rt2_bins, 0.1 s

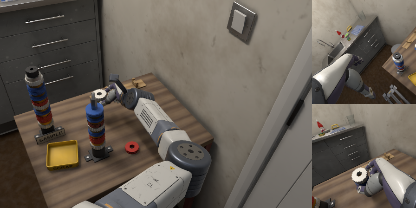R 720 -354 104, 29 70 -66, 92 -39 -1, 30, tips 15 16 124, 16 76 126, 6 45 63, -10 43 56, -22 42 51. L 625 -8 417, 0 0 -100, -100 0 0, 96, tips 15 12 123, 21 -106 124, 4 -106 125, -13 -107 122, -28 -104 102. Base. Camera -76 -297 828, 69 -23 -68, -25 -97 7

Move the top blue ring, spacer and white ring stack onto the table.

0 132 127 113 127 128 124 216 128 128 128 128 128 128 128 128 128 128 128 128 128 128 128 128 128 128 128 128 128 0 128 128 128 128 128 128 128 128 128 128 128 128 128 128 128 128 128 128
